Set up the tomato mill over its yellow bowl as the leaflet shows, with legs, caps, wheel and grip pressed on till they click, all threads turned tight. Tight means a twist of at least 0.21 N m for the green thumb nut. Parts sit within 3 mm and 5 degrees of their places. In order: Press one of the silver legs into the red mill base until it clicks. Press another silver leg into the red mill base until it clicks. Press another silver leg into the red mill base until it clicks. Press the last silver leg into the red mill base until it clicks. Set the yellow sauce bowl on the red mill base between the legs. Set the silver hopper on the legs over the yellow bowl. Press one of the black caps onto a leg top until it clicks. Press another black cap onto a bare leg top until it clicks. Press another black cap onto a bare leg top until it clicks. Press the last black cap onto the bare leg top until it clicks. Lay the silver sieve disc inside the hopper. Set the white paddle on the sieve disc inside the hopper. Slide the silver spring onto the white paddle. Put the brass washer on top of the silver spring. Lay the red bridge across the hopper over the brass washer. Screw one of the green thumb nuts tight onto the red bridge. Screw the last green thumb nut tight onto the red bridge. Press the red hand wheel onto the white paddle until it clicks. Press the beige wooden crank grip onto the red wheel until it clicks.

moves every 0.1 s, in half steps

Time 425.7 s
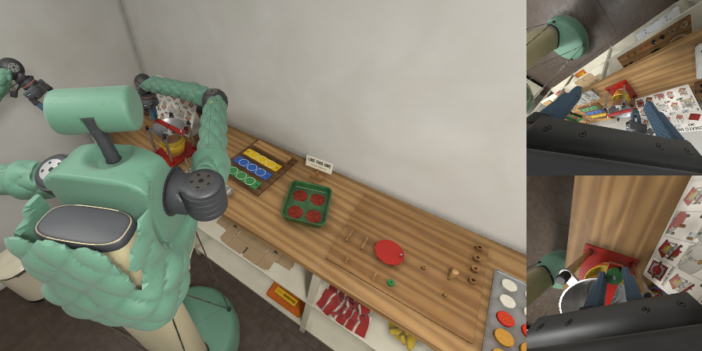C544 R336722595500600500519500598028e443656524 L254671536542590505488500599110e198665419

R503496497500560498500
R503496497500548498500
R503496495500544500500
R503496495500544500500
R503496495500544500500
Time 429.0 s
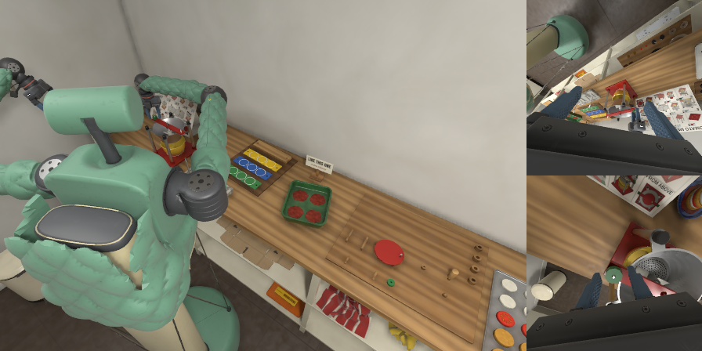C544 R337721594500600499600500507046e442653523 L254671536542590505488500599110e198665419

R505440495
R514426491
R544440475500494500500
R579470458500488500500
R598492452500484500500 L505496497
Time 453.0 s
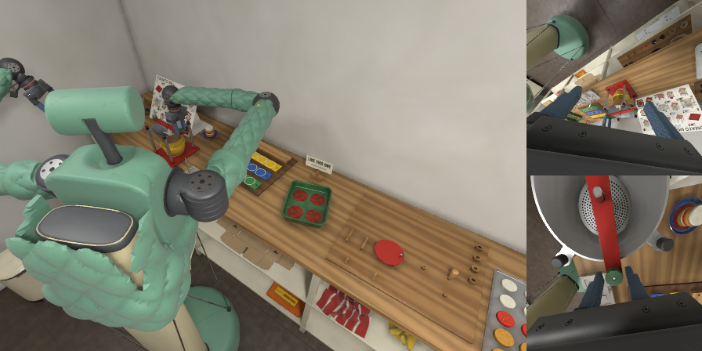C544 R382722562500600500554500584038e499657516 L254671536542590505488500599110e198665419

R503498497500392500500
R503496497500392502500
R503498497500392502500
R502496498500392500500
R500498498500394500500
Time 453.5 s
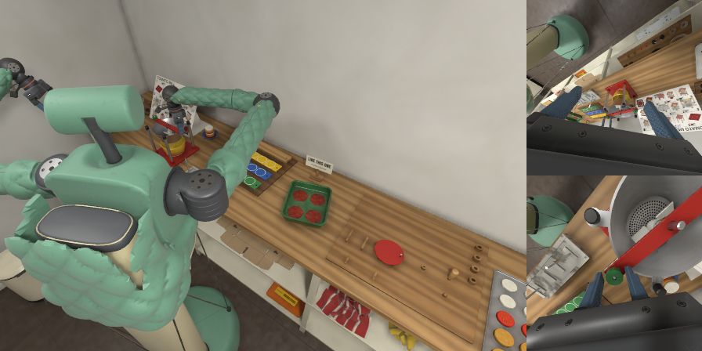C544 R382722561500600500450500587038e500658515 L254671536542590505488500599110e198664419

R500498498500392500500
R502496498500394500500
R503496497500392500500e489500504
R503496497500392500500
R501496496500392500500
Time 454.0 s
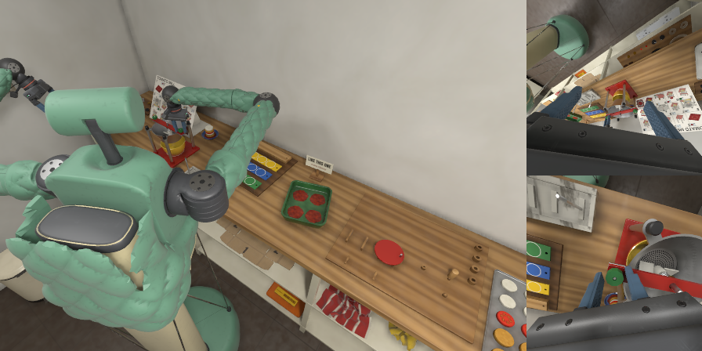C544 R382722561500600500401500517038e500658515 L254671536542590505488500599110e198665419

R500496498500392500500
R502498498500394500500
R502498498500394500500
R503498497500400500500
R501496496500436500500
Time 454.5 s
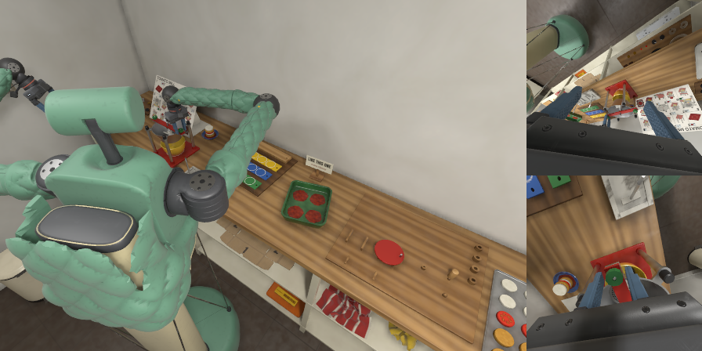C544 R382722561500600500435500424038e500659515 L254671536542590505488500599110e198665419

hold
R500496498500496500500
R502498498500500500482
hold
hold
hold
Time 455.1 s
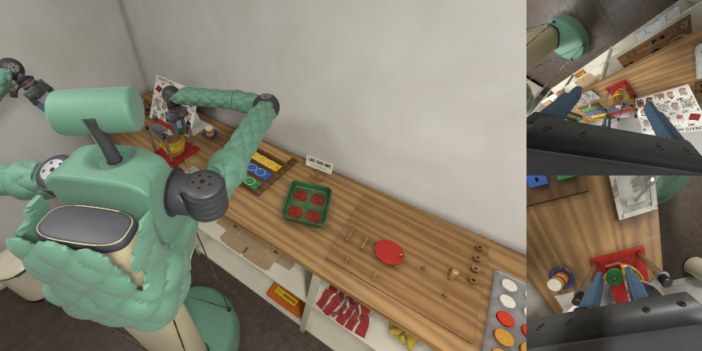C544 R382722562501600500438500421037e500659516 L254671536542590505488500599110e198665419

hold
hold
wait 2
R501496496500544500500
R501496496500588500500e489500504
R503496497500604500500
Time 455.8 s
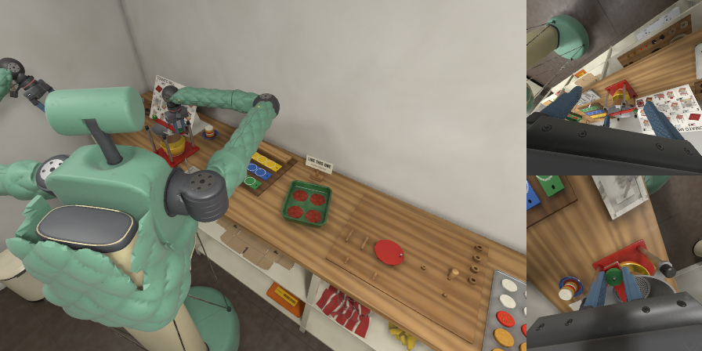C544 R382722561501600500417500444028e500658516 L254671536542590505488500599110e198666419

R503496497500606500500
R503496497500608500500
R503496497500606500500
R503496497500606500500
R503496497500608500500
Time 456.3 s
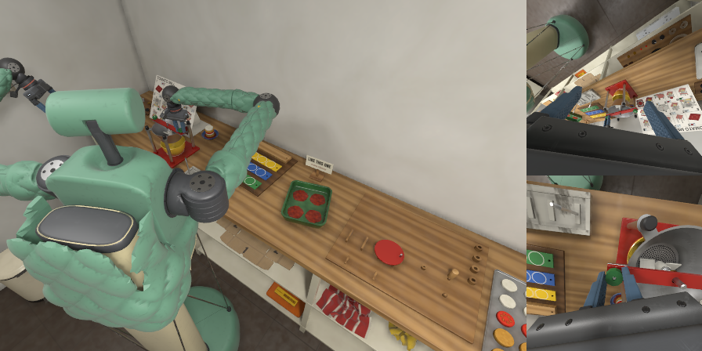C544 R382722561500600499407500537028e500658515 L254671536542590505488500599110e198666419

R501496496500608500500e487498505
R503496497500606498500
R503496497500606498500
R503496497500606500500
R503496497500606500500
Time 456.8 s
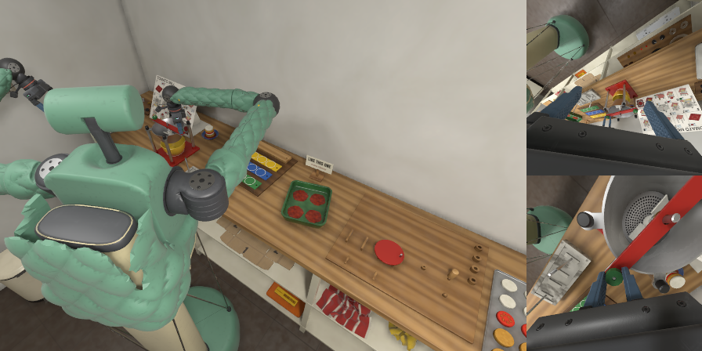C544 R382722561500600500479500598028e500657515 L254671536542590505488500599110e198664418

R503496497500608498500
R503496497500606498500e485494505
R503496497500608500500
R503496497500608500500
R503496497500608498500
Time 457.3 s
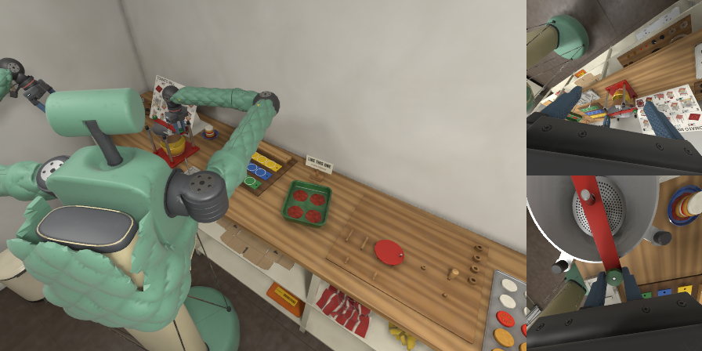C544 R382722561500600500571500571028e500656515 L254671536542590505488500599110e198666419

R503496497500606498500
R503496497500608498500
R503494497500608498500
R503494497500608498500
R503494497500606498500
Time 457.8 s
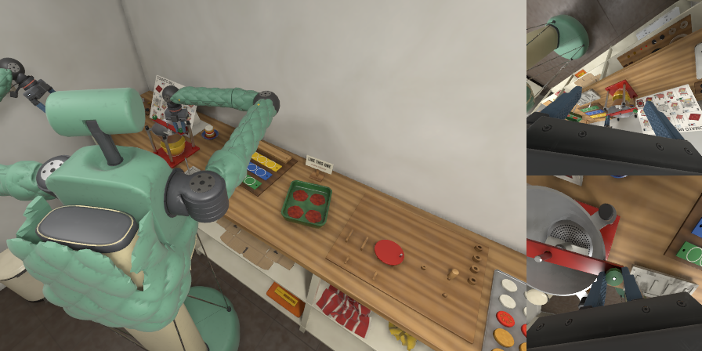C544 R382722562500600500600500490028e500656515 L254671536542590505488500599110e198666419

R503496497500608498500
R501496496500608498500e482492506
R503496497500608498500
R503494497500606500500
R503496497500602500510
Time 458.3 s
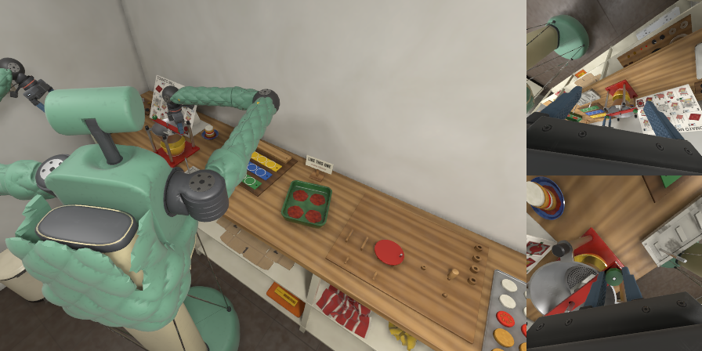C544 R382722561500600500537500407028e500654515 L254671536542590505488500599110e198665419

R501494496498562500500
R501494496498524500500
R502496498
R502498498500492500500
R502498498500456500500
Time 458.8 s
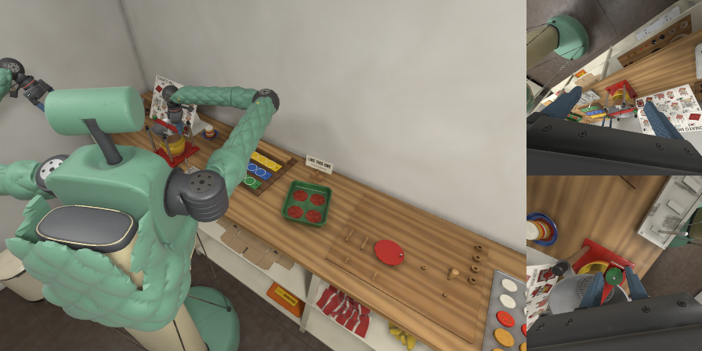C544 R382722561500600499512499401038e499653515 L254671536542590505488500599110e198665419

R503498497500416500500
R501498496500396500500
R501496496500394500500
R500496498500392502500
R502496498500394502500e487506505
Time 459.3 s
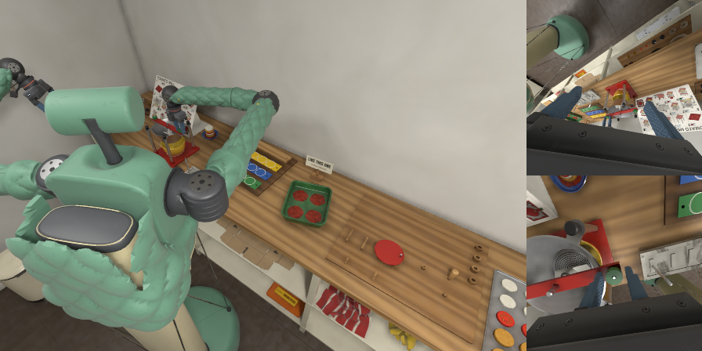C544 R381722561501600499584499446038e499655516 L254671536542590505488500599110e198665419

R502498498502394500500
R503496497502394500500
R501498496500394500500
R500496498500394502500
R502496498500392502500
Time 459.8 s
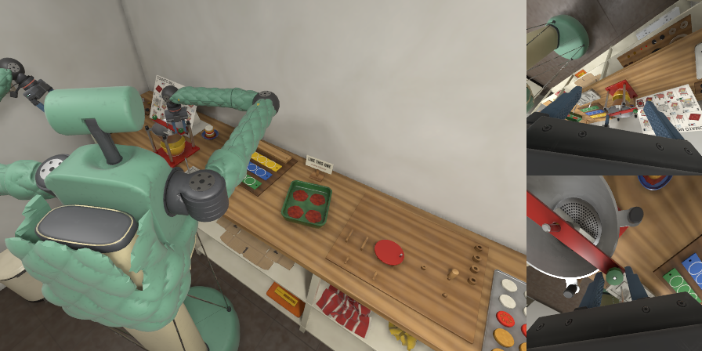C544 R381722561500600500591500540038e500656516 L254671536542590505488500599110e198665419

R503496497500392500500
R503498497500394500500
R501498496500392500500
R502498498500392500500e487506505
R502496498500394500500
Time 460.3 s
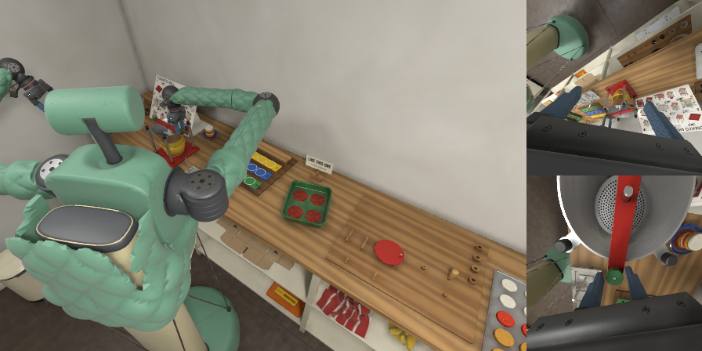C544 R382722561500600500517500598038e500657516 L254671536542590505488500599110e198665419

R502496498500392500500
R503498497500392500500
R503498497500394500500
R503498497500392500500
R500496498500390500500
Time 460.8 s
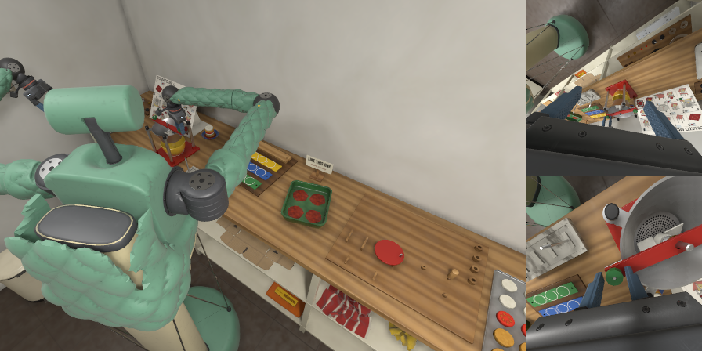C544 R382722561501600500428500569038e500658515 L254671536542590505488500599110e198664418

R500496498500392500500
R501496496498394500500
R503496497498392500500
R502496498500394502500e489502504
R502498498500392502500
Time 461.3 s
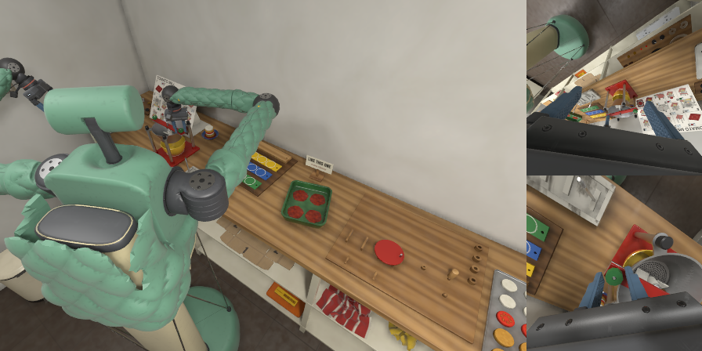C544 R382722561500600500403500478038e500658515 L254671536542590505488500599110e198665419

R503496497500392500500
R501496496500400500500
R501498496500436500500
R500498498500476500500
R502496498
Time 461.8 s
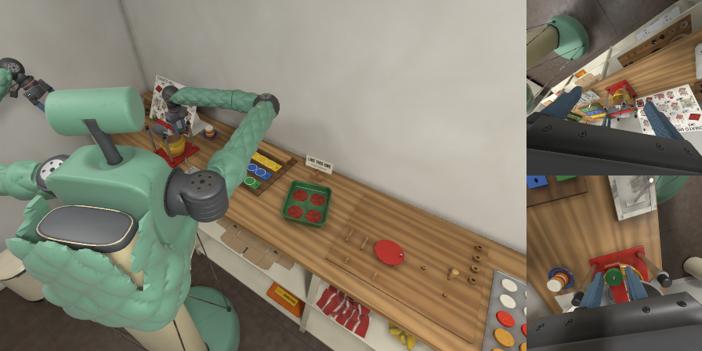C544 R382722561501600499439500421038e500659516 L254671536542590505488500599110e198666419

R502496498500500500483
hold
hold
hold
hold
hold
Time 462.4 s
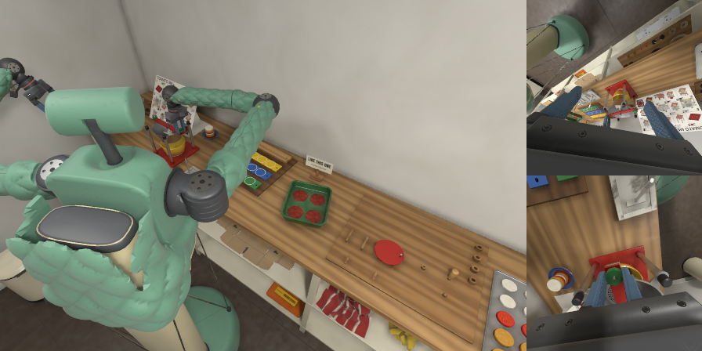C544 R382722562501600499439500421028e500659516 L254671536542590505488500599110e198666419

R501498496502544500500
R501498496502588500500
R503498497500606500500
R503496497500608500500e487502505
R503496497500606500500 Le501494513
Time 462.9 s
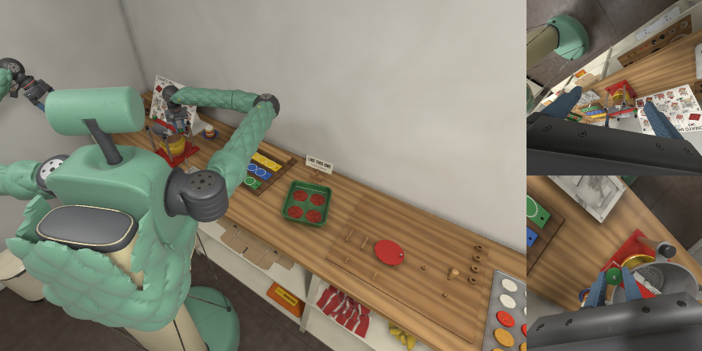C544 R382722562500600499402500479027e500659515 L254671536542590505488500599110e198665419

R503496497500608500500e489498504
R503496497500608498500
R503496497500610498500
R503496497500608498500
R503496497500606498500
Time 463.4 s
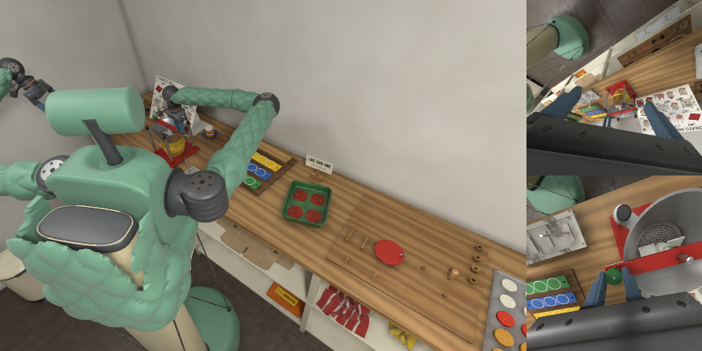C544 R382722561500600500429500571027e500658515 L254671536542590505488500599110e198666419

R503496497500606498500
R503496497500606500500
R503496497500610500500
R501496496500608500500
R501496496500606500500e482494506
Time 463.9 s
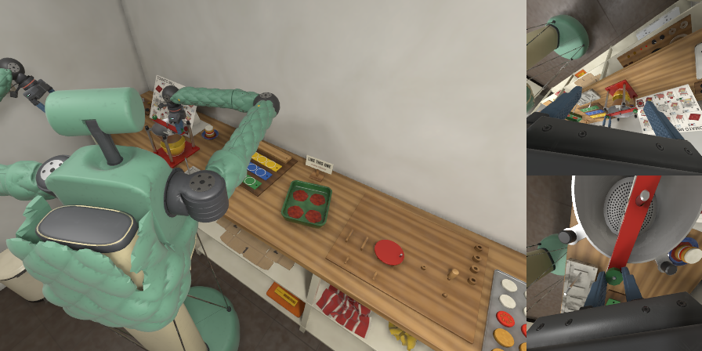C544 R382722561500600500510500600027e500658515 L254671536542590505488500599110e198666419

R503496497500608498500
R502496498500608498500
R502496498500608498500
R503496497500606498500
R503496497500606498500
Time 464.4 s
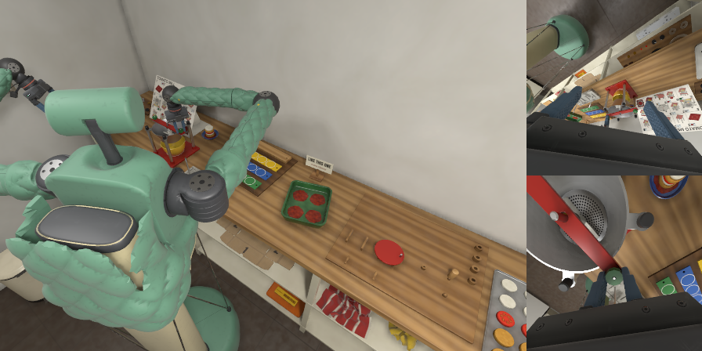C544 R382722561500600499592500538027e500656515 L254671536542590505488500599110e198666419

R502496498500608498500
R503496497500608498500
R503496497500606498500
R503496497500608498500
R503496497500608498500e482494506
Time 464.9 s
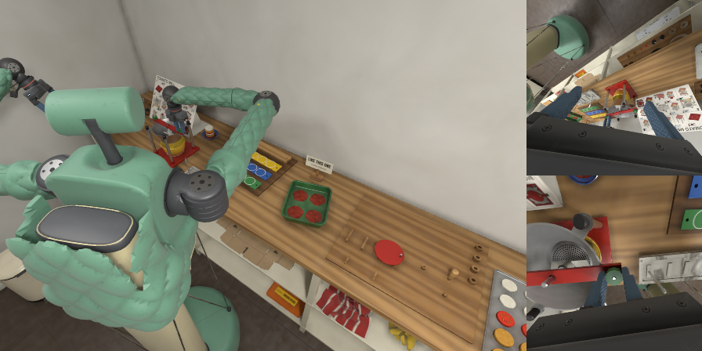C544 R382722561500600500583500444027e500656515 L254671536542590505488500599110e198666419

R503496497500606498500
R503496497500608498500
R503496497500600500511
R503496497500566500500
hold
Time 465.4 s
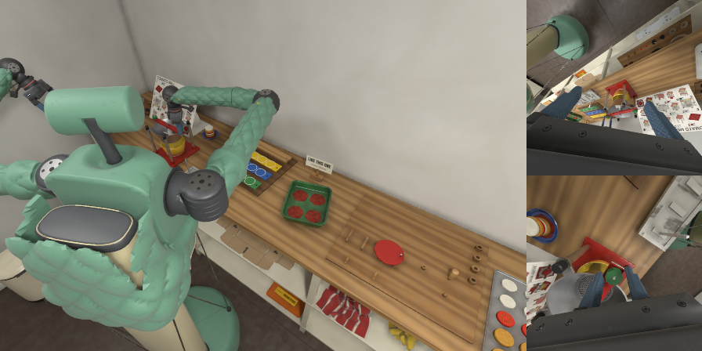C544 R382722561500600500515500401039e500654515 L254671536542590505488500599110e198665419

hold
R500498498500492500500
R500498498500456500500
R500496498500416500500
R503496497500396500500
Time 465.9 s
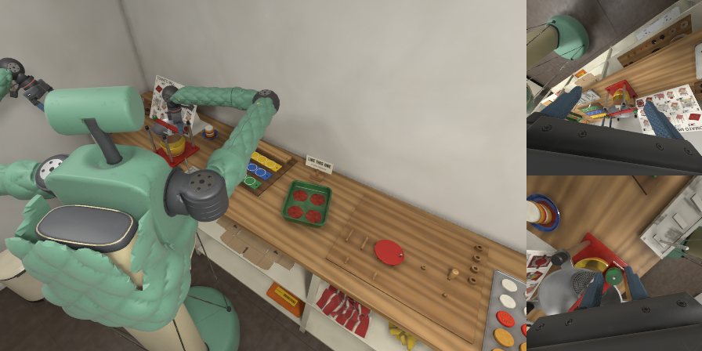C544 R382722561500600500530500405038e500654515 L254671536542590505488500599110e198665419

R503496497500392500500
R502496498500392500500e487506505
R500496498500394500500
R501496496500394500500
R501498496500392500500
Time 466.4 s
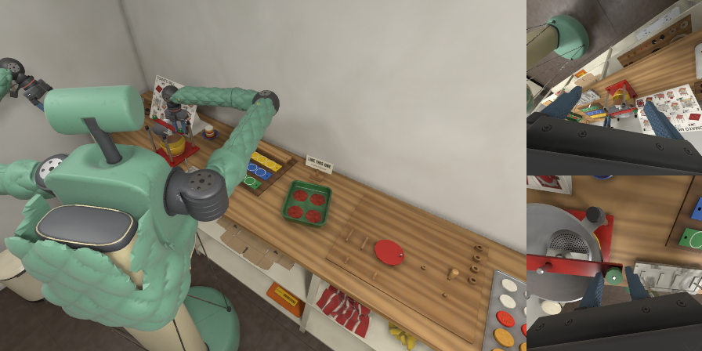C544 R382722561501600500596499473038e499655516 L254671536542590505488500599110e198665419

R502498498500394502500
R502498498500394502500
R502496498500392500500
R503496497500392500500
R501498496500392500500e489504504
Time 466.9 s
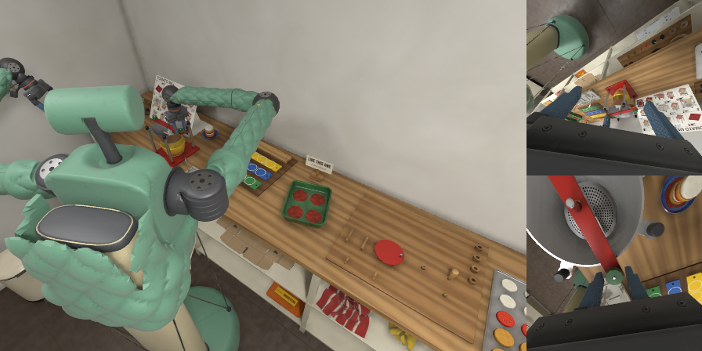C544 R382722562500600500569500572038e500657516 L254671536542590505488500599110e198665419

R503498497500394500500
R500496498500394500500
R500494498500392502500
R503498497500394502500
R505498497500392500500
